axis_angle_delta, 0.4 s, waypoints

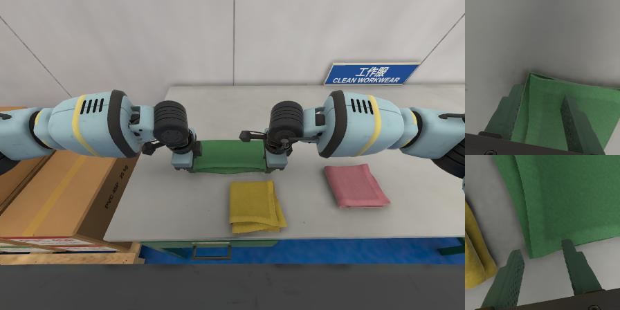R 503 -116 835, 18 -1 -98, 98 0 18, 42. L 504 132 836, 19 0 -98, 98 1 19, 42. Base. Head 0 52. Camera 202 0 1266, 62 0 -79, 0 -100 0

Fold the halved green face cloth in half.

right position: -0.3 0.0 0.7; rotation: 0.02 1.00 0.00 1.1
left position: -0.3 0.0 0.7; rotation: -0.02 0.91 0.41 1.3
